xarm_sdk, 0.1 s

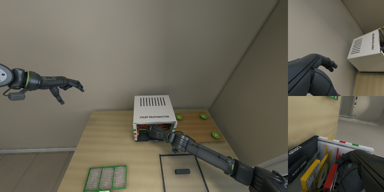R 487 -80 119, 83 7 -55, -4 100 7, 52, tips 13 6 104, 20 72 105, 5 69 105, -9 36 47, -18 35 43. L 482 297 422, 14 -15 -98, -68 70 -21, 77, tips 13 6 104, 20 -84 105, 5 -84 105, -8 -33 55, -18 -33 50. Base. Camera 137 -2 718, 74 -3 -67, -4 -100 0
right.set_servo_cartesian([487.4, -79.9, 118.6, 173.2, 56.6, 176.6])
right.set_gripper_position(548)
right.move_thumb(12.6, 6.1, 104.3)
right.move_index(20.1, 72.1, 105.4)
right.move_middle(5.0, 69.2, 105.0)
right.move_ring(-8.6, 36.1, 47.3)
right.move_little(-18.3, 35.5, 43.1)
left.set_servo_cartesian([482.0, 297.0, 421.9, -167.8, -0.2, -136.1])
left.set_gripper_position(809)
left.move_thumb(13.0, 5.6, 104.5)
left.move_index(19.8, -83.5, 105.3)
left.move_middle(5.4, -83.8, 105.4)
left.move_ring(-8.0, -33.4, 55.4)
left.move_little(-18.0, -32.6, 49.7)
base.move(0.0, 0.0, 0.0)

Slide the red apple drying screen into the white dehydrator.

right.set_servo_cartesian([491.5, -80.4, 119.0, 173.3, 56.6, 176.7])
right.set_gripper_position(392)
right.move_thumb(12.4, 15.9, 104.6)
right.move_index(19.4, 64.8, 105.1)
right.move_middle(4.9, 67.6, 104.7)
right.move_ring(-8.9, 35.5, 46.9)
right.move_little(-18.0, 35.5, 43.2)
left.set_servo_cartesian([482.2, 297.1, 421.8, -167.9, -0.1, -136.1])
left.move_thumb(13.2, 6.2, 104.1)
left.move_index(19.8, -84.3, 105.3)
left.move_middle(5.4, -84.2, 105.4)
left.move_ring(-8.0, -33.7, 54.8)
left.move_little(-18.0, -32.9, 49.7)
base.move(0.0, -0.1, 0.0)
